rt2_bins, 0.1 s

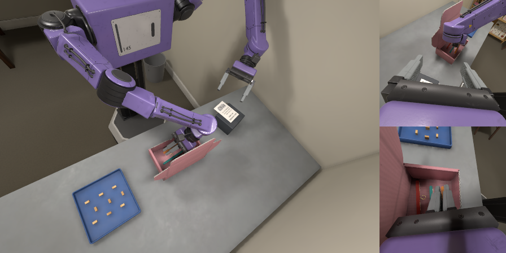R 524 -117 69, -18 -68 -71, -95 -5 30, 9. L 515 194 254, 35 -75 -56, -91 -42 0, 94. Base. Camera 720 -294 777, -29 41 -87, 60 78 16

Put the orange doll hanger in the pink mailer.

0 127 128 121 128 128 128 255 128 128 128 128 128 128 0 128 128 128
